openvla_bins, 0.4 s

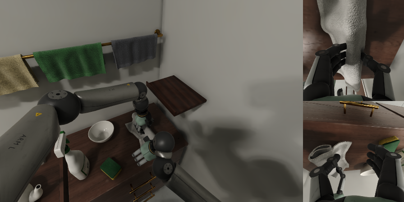R -36 264 628, -34 50 80, -75 36 -55, 69, tips 0 -44 145, 23 43 146, 0 43 146, -23 43 147. L -39 165 766, 6 68 73, 87 -39 29, 28, tips 0 24 144, 23 -22 146, 0 -22 146, -23 -22 146. Base. Head -8 42. Camera 706, 0 -74 -67

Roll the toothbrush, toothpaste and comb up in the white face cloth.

128 128 128 128 128 128 141 128 128 128 128 128 128 128 128 128 128 128 128 138 108 117 136 135 121 27 128 128 128 128 128 128 128 128 128 128 128 128 128 128 128 128 128
